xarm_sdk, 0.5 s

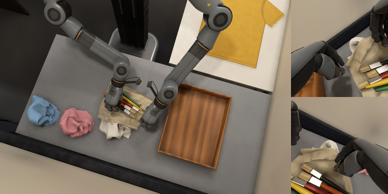R 551 161 95, 28 10 -95, 94 -25 25, 5, tips 17 36 124, 24 58 125, 6 57 125, -14 57 121. L 567 305 95, 20 -21 -96, -95 19 -24, 4, tips 17 -37 124, 24 -57 125, 6 -57 125, -13 -57 121. Base. Camera 670 349 1165, -19 -6 -98, -30 95 0
right.set_servo_cartesian([550.6, 161.5, 95.4, 165.6, -9.6, 77.6])
right.set_gripper_position(42)
right.move_thumb(16.9, 36.2, 123.7)
right.move_index(24.5, 57.6, 124.5)
right.move_middle(5.6, 57.3, 125.0)
right.move_ring(-13.5, 57.4, 120.8)
left.set_servo_cartesian([567.5, 305.0, 94.8, -165.8, -9.4, -103.5])
left.set_gripper_position(34)
left.move_thumb(16.6, -36.6, 123.5)
left.move_index(24.4, -57.0, 124.6)
left.move_middle(5.6, -56.9, 124.6)
left.move_ring(-13.5, -57.4, 121.0)
base.move(0.0, 0.0, 0.0)

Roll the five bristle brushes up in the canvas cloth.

right.set_servo_cartesian([550.5, 161.6, 95.5, 165.6, -9.6, 77.6])
right.set_gripper_position(44)
right.move_thumb(16.8, 36.6, 123.7)
right.move_index(24.9, 57.6, 124.5)
right.move_middle(5.6, 57.8, 125.1)
right.move_ring(-13.8, 56.7, 120.8)
left.set_servo_cartesian([567.4, 305.0, 94.9, -165.8, -9.4, -103.5])
left.set_gripper_position(33)
left.move_thumb(16.6, -36.4, 123.6)
left.move_index(24.1, -56.5, 124.5)
left.move_middle(5.6, -57.0, 124.6)
left.move_ring(-13.4, -57.5, 121.0)
base.move(-81.8, 0.1, 0.0)
